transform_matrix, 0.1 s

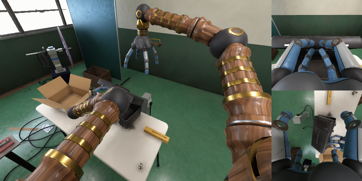R 802 -235 507, 0 0 -100, 0 100 0, 195, tips 0 -110 179, 109 0 179, 0 109 179, -109 0 179. L 836 4 281, 60 -80 -6, -54 -46 71, 28, tips 0 25 179, 25 0 178, 2 -23 178, -24 1 178. Camera 122 -23 844, 76 -19 -62, -25 -97 0
right matrix: -1.000 -0.001 -0.003 0.802 -0.001 1.000 0.001 -0.235 0.003 0.001 -1.000 0.507; gripper: 0.195; thumb: 0.000 -0.110 0.179; index: 0.109 0.000 0.179; middle: 0.000 0.109 0.179; ring: -0.109 0.000 0.179
left matrix: 0.593 -0.539 0.598 0.836 0.390 -0.457 -0.799 0.004 0.704 0.708 -0.061 0.281; gripper: 0.028; thumb: 0.000 0.025 0.179; index: 0.025 0.000 0.178; middle: 0.002 -0.023 0.178; ring: -0.024 0.001 0.178

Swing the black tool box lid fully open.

right matrix: -1.000 -0.001 -0.001 0.803 -0.001 1.000 0.001 -0.236 0.001 0.001 -1.000 0.507
left matrix: 0.603 -0.529 0.597 0.851 0.374 -0.473 -0.798 -0.018 0.704 0.705 -0.087 0.294; gripper: 0.026; thumb: 0.000 0.022 0.179; index: 0.023 0.000 0.178; middle: 0.001 -0.022 0.179; ring: -0.023 0.001 0.179
